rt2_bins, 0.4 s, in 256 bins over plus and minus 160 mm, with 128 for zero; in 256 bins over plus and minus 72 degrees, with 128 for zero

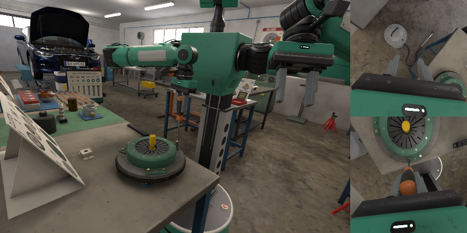R 393 75 246, 1 -1 -100, -24 -97 0, 29. L 502 456 384, 43 21 -88, 42 -91 0, 45. Base. Camera 948 489 445, -74 -59 -33, -64 76 9

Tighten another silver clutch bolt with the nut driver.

0 127 131 128 128 128 208 254 128 128 128 128 128 128 150 128 128 128
